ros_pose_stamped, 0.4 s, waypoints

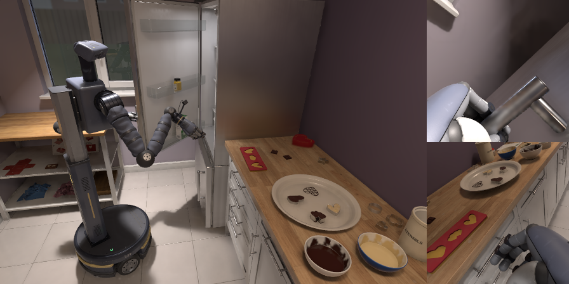R 497 -449 148, 76 -11 -64, -21 -97 -8, 65, tips 15 -12 123, 21 68 125, 4 67 125, -12 50 118, -25 51 106. L 402 178 83, 80 -58 -14, -59 -81 -1, 0, tips 16 -42 122, 21 -49 125, 5 -40 122, -12 -46 120, -28 -57 109. Base. Camera -326 -1490 764, 59 67 -45, 76 -65 2
right_pose: {position: {x: 0.4967, y: -0.4489, z: 0.1481}, orientation: {x: 0.898, y: -0.115, z: 0.425, w: 0.008}}
right_gripper: {position: 0.0647}
right_thumb: {thumb_x: 0.0149, thumb_y: -0.0122, thumb_z: 0.1229}
right_index: {index_x: 0.0212, index_y: 0.0676, index_z: 0.1249}
right_middle: {middle_x: 0.0041, middle_y: 0.0674, middle_z: 0.1251}
right_ring: {ring_x: -0.0120, ring_y: 0.0500, ring_z: 0.1184}
right_little: {little_x: -0.0246, little_y: 0.0505, little_z: 0.1055}
left_pose: {position: {x: 0.4023, y: 0.1783, z: 0.0826}, orientation: {x: 0.718, y: -0.236, z: 0.624, w: 0.198}}
left_gripper: {position: 0.0000}
left_thumb: {thumb_x: 0.0156, thumb_y: -0.0425, thumb_z: 0.1219}
left_index: {index_x: 0.0213, index_y: -0.0488, index_z: 0.1247}
left_middle: {middle_x: 0.0048, middle_y: -0.0400, middle_z: 0.1216}
left_ring: {ring_x: -0.0119, ring_y: -0.0455, ring_z: 0.1205}
left_little: {little_x: -0.0276, little_y: -0.0569, little_z: 0.1090}
base: {forward: 0.0000, left: 0.0000, turn_left: 0.000}

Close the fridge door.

right_pose: {position: {x: 0.4948, y: -0.4491, z: 0.1488}, orientation: {x: 0.898, y: -0.116, z: 0.425, w: 0.008}}
right_gripper: {position: 0.0652}
right_thumb: {thumb_x: 0.0150, thumb_y: -0.0132, thumb_z: 0.1224}
right_index: {index_x: 0.0212, index_y: 0.0675, index_z: 0.1249}
right_middle: {middle_x: 0.0041, middle_y: 0.0674, middle_z: 0.1241}
right_ring: {ring_x: -0.0130, ring_y: 0.0493, ring_z: 0.1192}
right_little: {little_x: -0.0245, little_y: 0.0504, little_z: 0.1054}
left_pose: {position: {x: 0.3971, y: 0.1779, z: 0.0816}, orientation: {x: 0.719, y: -0.233, z: 0.622, w: 0.202}}
left_thumb: {thumb_x: 0.0219, thumb_y: -0.0814, thumb_z: 0.0961}
left_index: {index_x: 0.0173, index_y: -0.0188, index_z: 0.1055}
left_middle: {middle_x: 0.0055, middle_y: -0.0333, middle_z: 0.1164}
left_ring: {ring_x: -0.0119, ring_y: -0.0445, ring_z: 0.1205}
left_little: {little_x: -0.0246, little_y: -0.0489, little_z: 0.1073}
base: {forward: 0.0000, left: 0.0000, turn_left: 0.001}
